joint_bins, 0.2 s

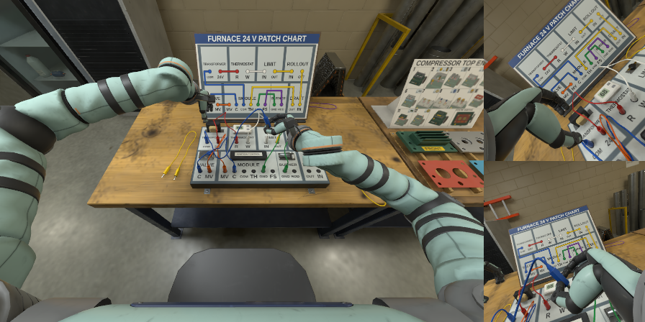R joints 42 47 -40 131 35 -82 151, 497 -75 237, 44 77 -47, 87 -49 0, 3, tips 15 26 90, 16 47 92, 6 37 53. L joints 80 53 -66 97 79 -80 87, 586 120 207, 2 -9 -100, -100 7 -3, 42, tips 12 -12 105, 20 -67 105, 6 -67 105. Torso joints 274. Base. Head 0 49. Camera 119 0 572, 58 0 -81, 0 -100 0

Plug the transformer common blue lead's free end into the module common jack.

128 128 128 128 128 128 128 0 128 128 128 128 128 128 128 128 128 141 133 133 136 145 130 126 134 128 128 128 128 128 128 128 128 128 128 128 128 128 128 128
